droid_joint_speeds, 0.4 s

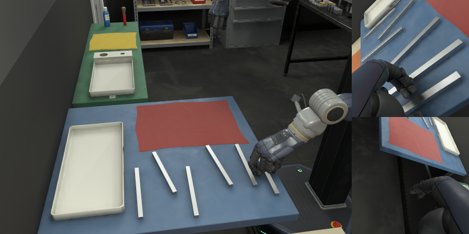R joints 88 70 -75 101 101 -84 -50, 394 -331 150, 0 0 -100, 51 86 0, 96, tips 15 -12 123, 24 105 124, 6 106 125, -10 40 66, -22 39 60. L joints 97 49 -89 100 50 -60 -1, 445 395 15, 1 0 -100, -100 2 -1, 27, tips 15 -26 124, 23 -68 125, 6 -68 125, -10 -40 66, -21 -39 59. Torso joints 607. Base. Camera 777 1003 630, -11 -82 -56, -99 14 0

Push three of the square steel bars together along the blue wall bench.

[0.01, 0.00, 0.00, 0.00, 0.00, 0.00, 0.00, 0.00, 0.000, 0.000, 0.000, 0.000, 0.000, 0.000, 0.000, 0.000, 0.000, 0.000, 0.000, 0.000, 0.000, 0.000, 0.000, -0.01, 0.02, 0.03, 0.04, 0.02, -0.04, 0.02, 0.71, 0.000, 0.000, 0.000, 0.000, 0.000, 0.000, 0.000, 0.000, 0.000, 0.000, 0.000, 0.000, 0.000, 0.000, 0.000, 0.000, 0.000, 0.000, 0.000]
